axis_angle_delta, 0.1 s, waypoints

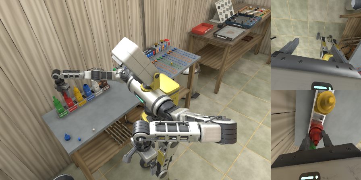R 441 -599 158, 0 0 -100, -61 79 0, 39. L 303 317 361, 0 0 -100, 0 -100 0, 110. Base. Camera 492 656 1095, -36 -66 -65, -83 54 -9

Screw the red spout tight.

right position: 0.0 0.1 0.0; rotation: -0.01 0.02 -1.00 1.5; gripper: 2.9
left position: 0.0 0.0 0.0
base: 0.0 0.0 0.0
